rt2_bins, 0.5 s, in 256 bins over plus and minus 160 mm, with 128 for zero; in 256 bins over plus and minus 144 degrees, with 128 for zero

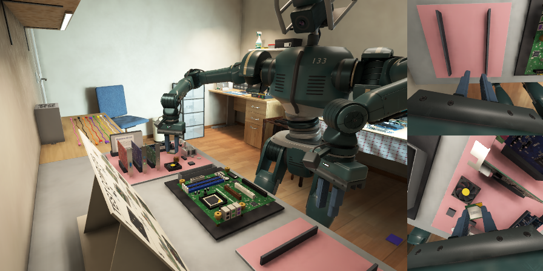R 381 -405 75, 0 0 -100, 46 -89 0, 28. L 476 228 132, -1 1 -100, -52 -85 0, 24. Base. Camera 1000 319 443, -71 -63 -31, -66 75 1

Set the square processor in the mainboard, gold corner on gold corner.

0 157 201 127 128 128 160 203 128 128 128 128 128 128 200 128 128 128
